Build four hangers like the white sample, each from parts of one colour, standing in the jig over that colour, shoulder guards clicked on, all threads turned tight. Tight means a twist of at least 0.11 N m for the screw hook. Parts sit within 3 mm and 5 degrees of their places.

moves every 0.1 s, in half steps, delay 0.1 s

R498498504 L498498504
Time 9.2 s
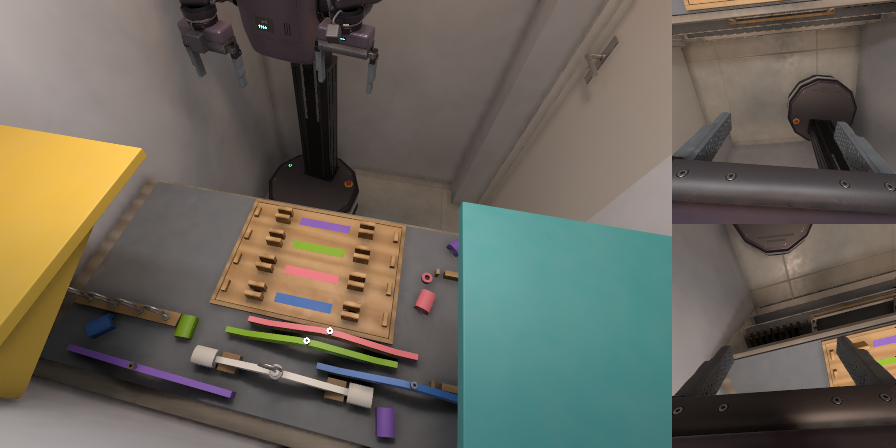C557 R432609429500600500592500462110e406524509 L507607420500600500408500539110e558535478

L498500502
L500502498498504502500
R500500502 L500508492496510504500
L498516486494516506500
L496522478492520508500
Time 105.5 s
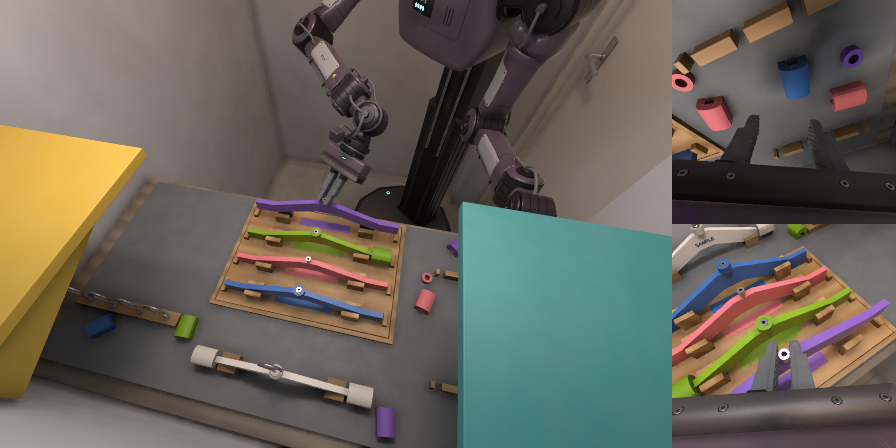C557 R494647363450567445426500567011e486606475 L582660306487590458581486443051e598635417

R501498504 L529520499509472514500
L516516499504484507500
L508508499
L503500501500498500500
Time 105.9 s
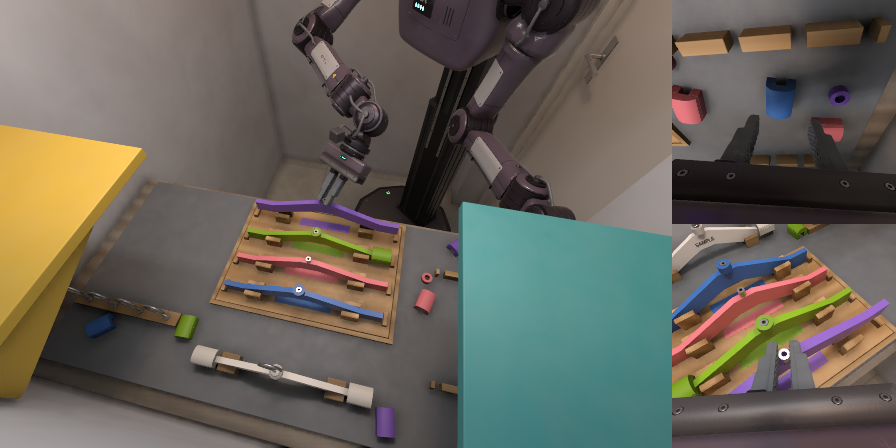C557 R494647363450567445426500567011e486606475 L589666306485591462593501464051e591634415

hold
L501498504
hold
hold
R499498504 L499498504
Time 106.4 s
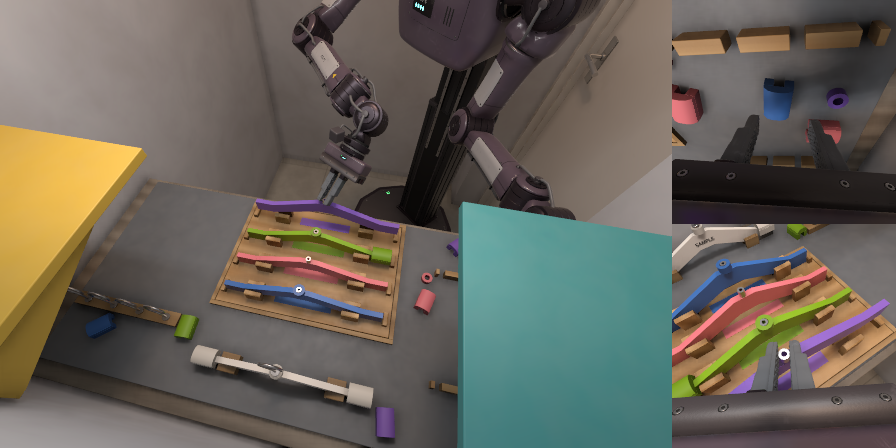C557 R494647363450567445426500567011e486606475 L589666306485591462593500464051e591634415

R498498507 L498498507
hold
L499496504
R501498504
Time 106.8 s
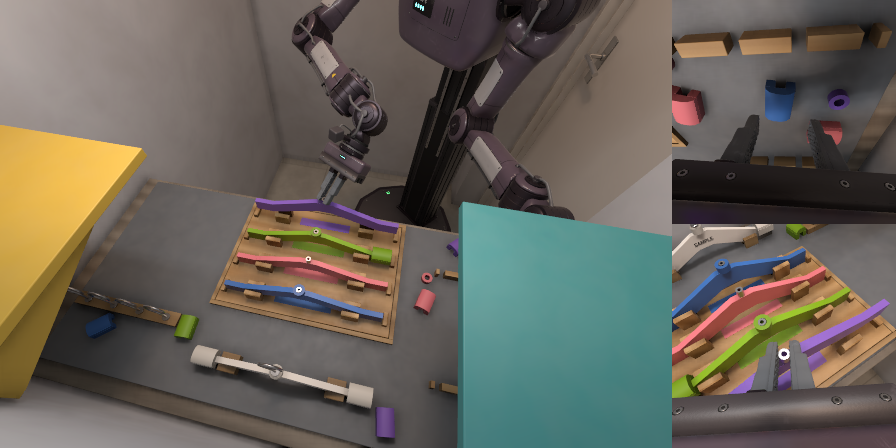C557 R494647363450567445426500567011e486606476 L589666306485591462593500464051e591634416

hold
R499498504 L499500503
R497500509 L495506504500502500500
R495500512497498499500 L491516505
R497502509 L490528501500502500500
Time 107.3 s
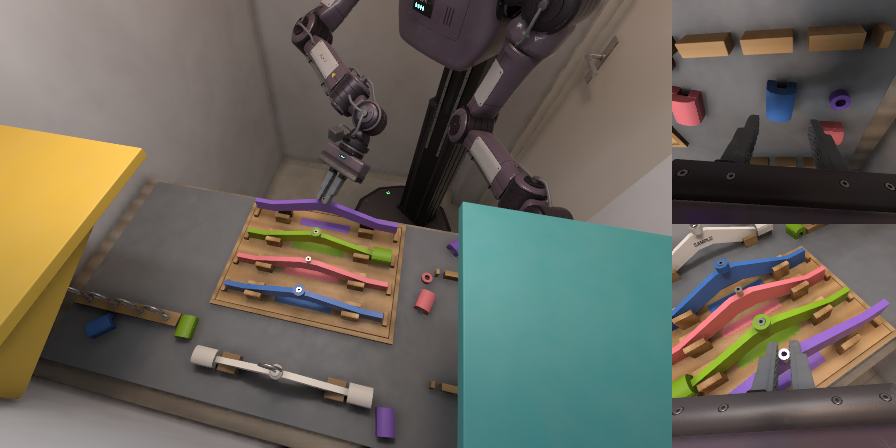C557 R493647364450567445426500567011e485606477 L588667306485591462593500463051e591634416

R499504504 L493536498
R501510502 L496538493
R501516502 L498534494
R501522502 L499522496
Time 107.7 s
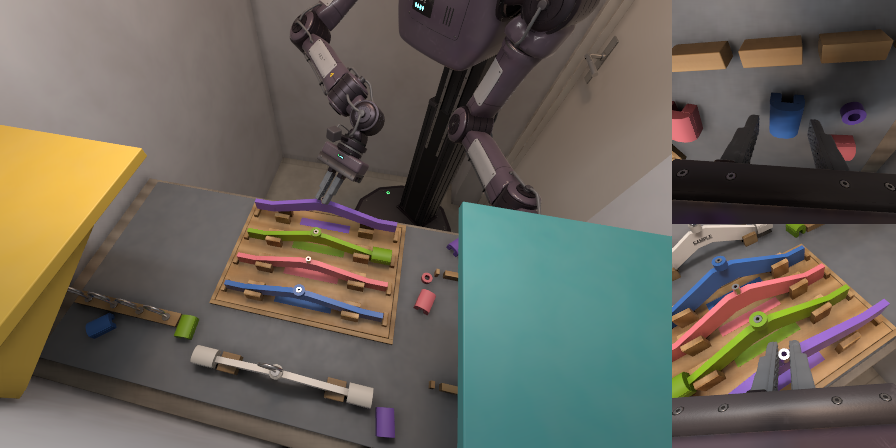C557 R493649365451567444425501566011e484606477 L587674305485592463593500463051e591634416

R501526504 L499512498498502501460
R501524504 L501504502497502499460
R499520504 L501498504499500498460
R501512504
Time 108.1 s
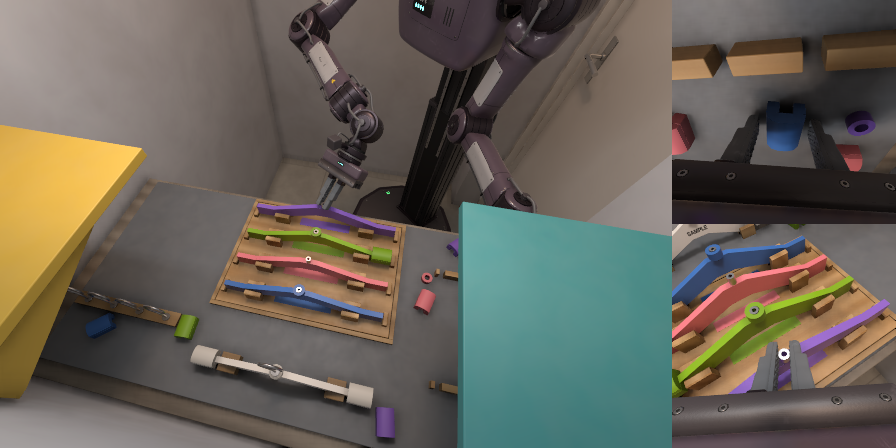C557 R492655365451567444425501566011e484604477 L586678305485591462593500462049e591634416

R503506503501500502500 L501498502501500502460
R501504502 L501498502501500502490
L499500503500500500490
R499502503 L499500503500500500490
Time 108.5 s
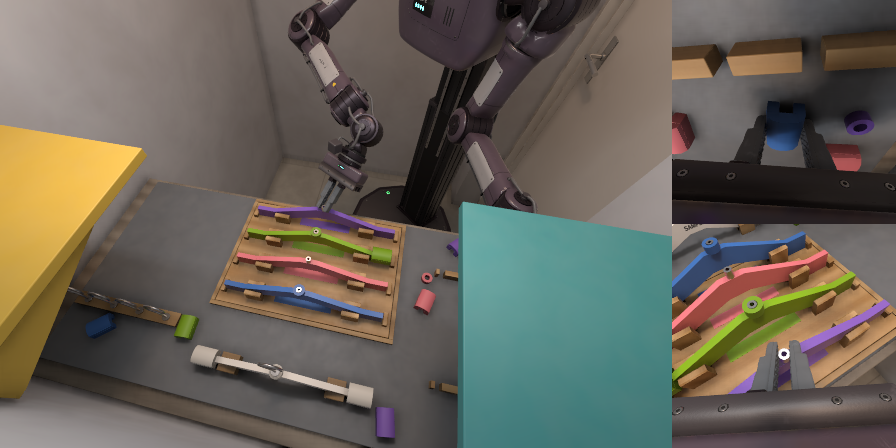C557 R493657365450566444425500566011e484604476 L587678304484591463593500462035e590634415

L499500503500500500500
hold
L501500502
hold
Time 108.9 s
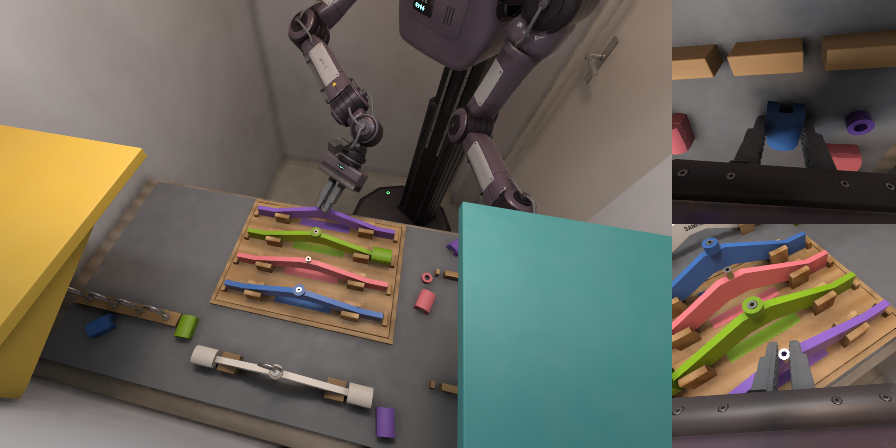C557 R493657365450566444425500566011e484604476 L586678304485591462593500462035e591634415

hold
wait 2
R499502503500500500513 L499486503
L496470499499502498500
L481464493503510495500
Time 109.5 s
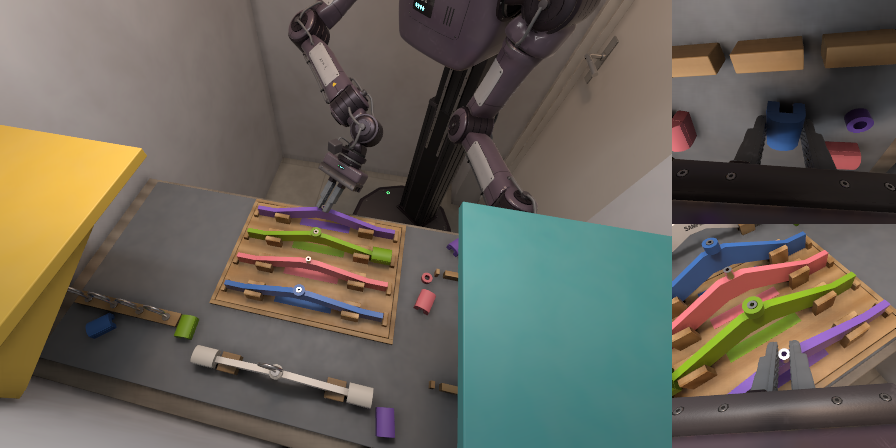C557 R493657364450566444425500566011e484604476 L586676304485591463593500462035e591634415

L464466486506520492500
L441470479510534491500
R501498502 L419474478510546491500
R505484509 L405474484506554498500
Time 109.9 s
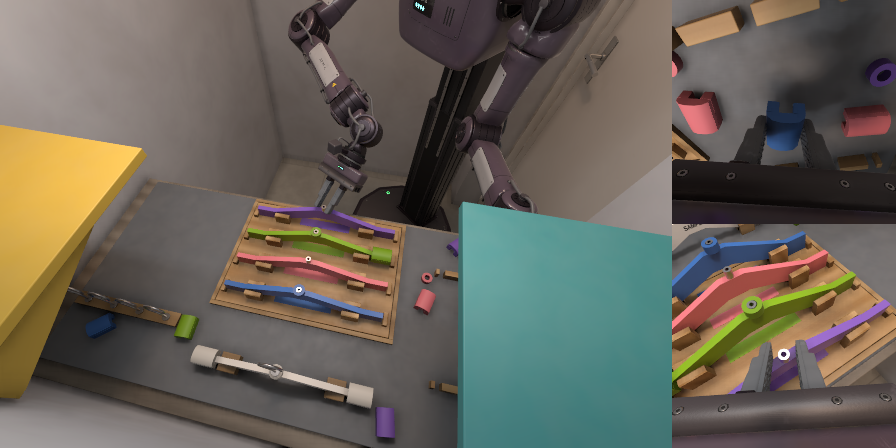C557 R493657364450566444425500566024e484604476 L573669300484595472580496440035e593634403

R507468515499502498500 L398474495502560506500
R496466520498508492500 L394474505499564511500
R483472524493518485500 L396478508497564511500
R459482528486530477500 L398484510499564509500
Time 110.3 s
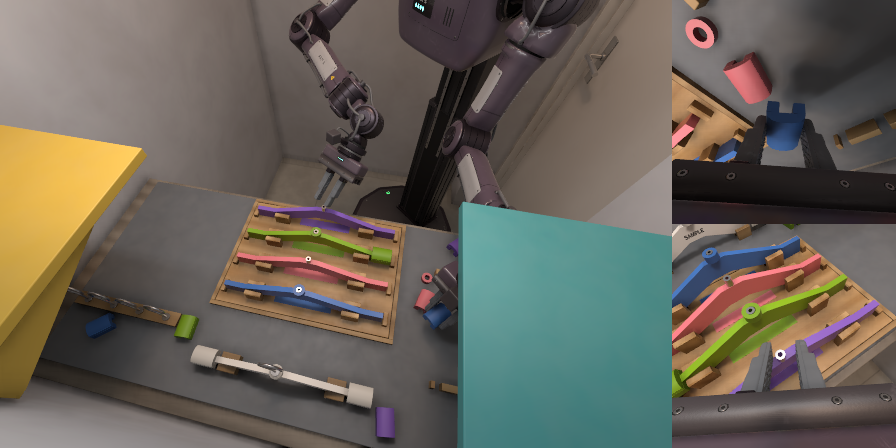C557 R492652367451568445428504570024e484606479 L553664299469594483548500412035e583630398

R436490531483540468500 L402490510500564506500
R421494534480550462500 L409490510499560504500
R412494539477558461500 L418492512499554504500
R407494545475560462500 L437498512499546504500
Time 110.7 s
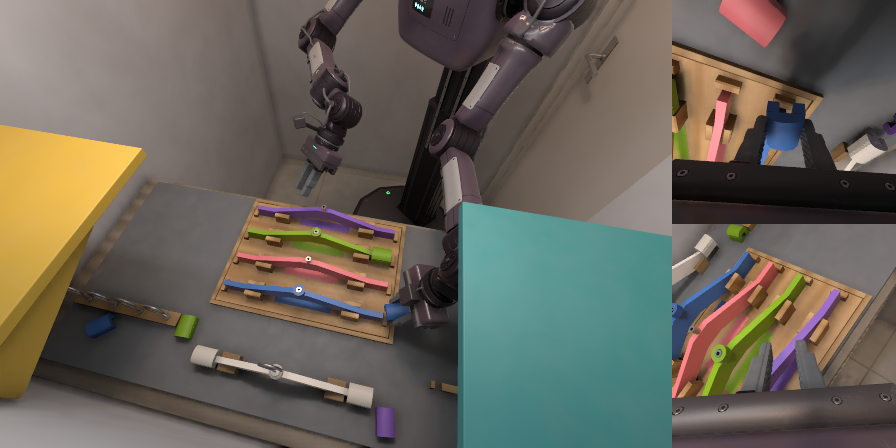C557 R477649374452573452460530587024e489614488 L531663301461592500502501400035e572624390

R405496545476562464500 L455504510499534503500
R407498545476560466500 L473512509499520503500
R413498543479556469500 L487518504501510502500
R422498538484548476500 L495512504
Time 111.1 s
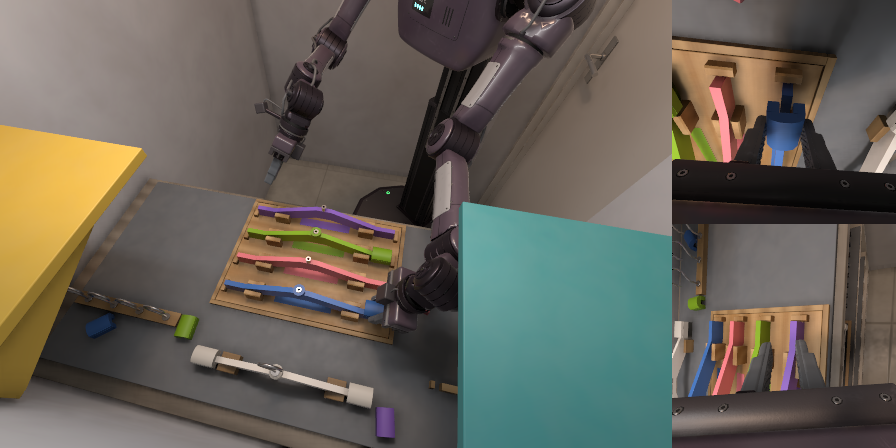C557 R456649383453579461512550586024e498622492 L522665302460591509479500402035e569619384

R435496532488538483500
R452496526493522490500
R468494519497510497500e506502492
R485496511498504501500e503500495
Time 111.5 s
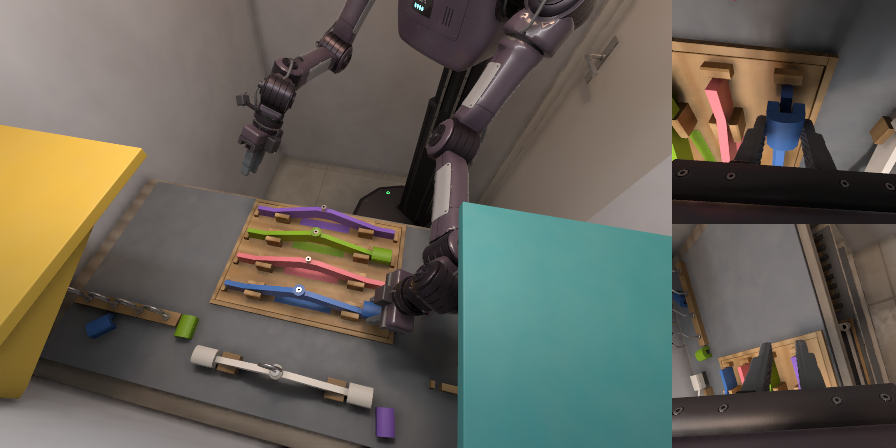C557 R443649389454582466538553576024e501624490 L521666302460591509479501402035e569619384

Re497498497
hold
hold
L501500502498500501500
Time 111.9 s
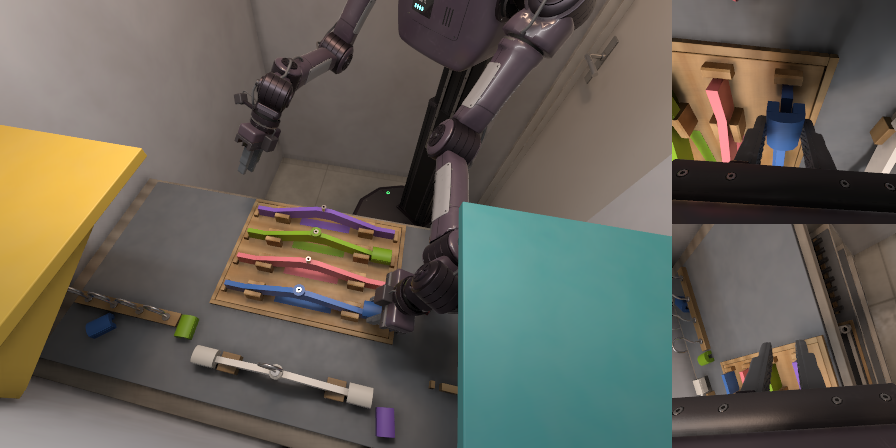C557 R442649390454582466539554575024e502624490 L521666302460591509479501402035e569619384

L501504502
L501508502
L501512502
L501514502
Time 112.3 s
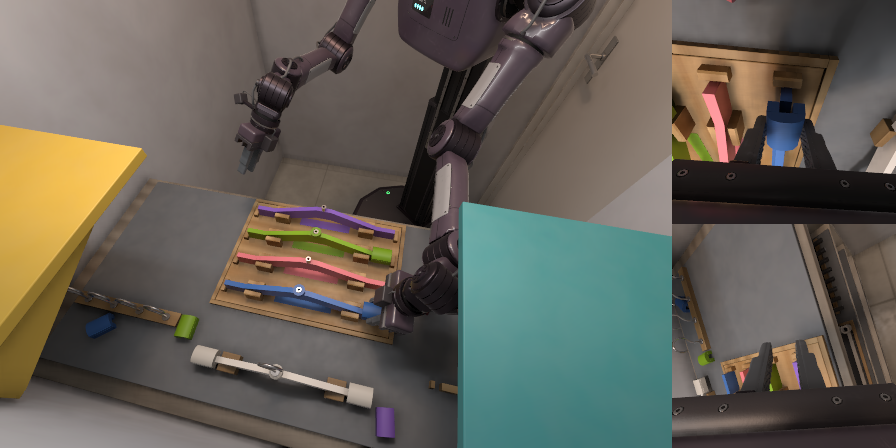C557 R442649390453582466539554575024e502624490 L521668302460591508479500402035e569620384

L501516504
L501520504
L500518500
R500498500 L500504500
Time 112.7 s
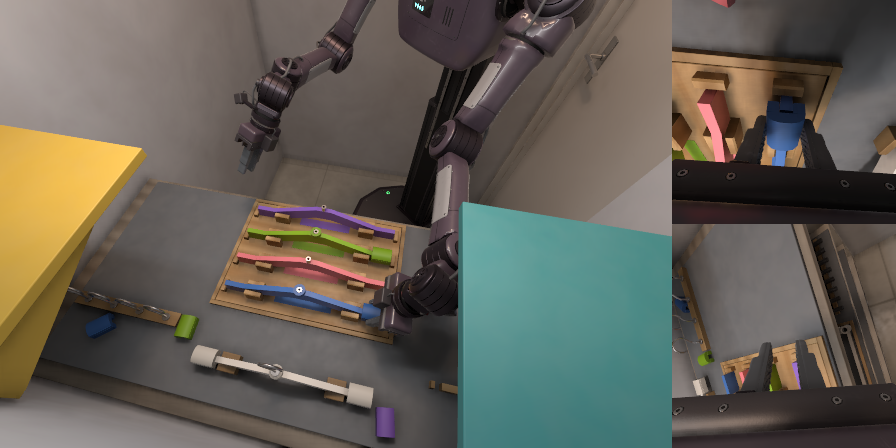C557 R442649390453582466539554575024e502624490 L521671302460591508479500402035e570620383

hold
hold
hold
L499512503
L497522503
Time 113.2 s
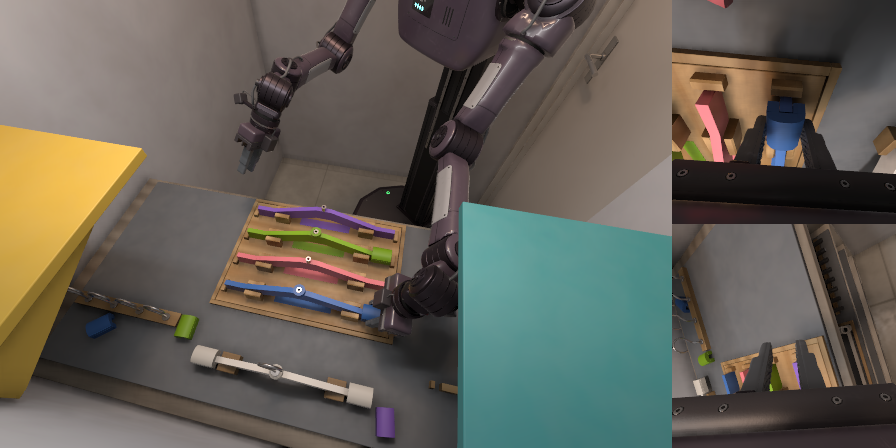C557 R442649390453582466539554575024e502624490 L521671302460591508479500402035e570620383

L495530504
L495534504
L495534504
L495532504
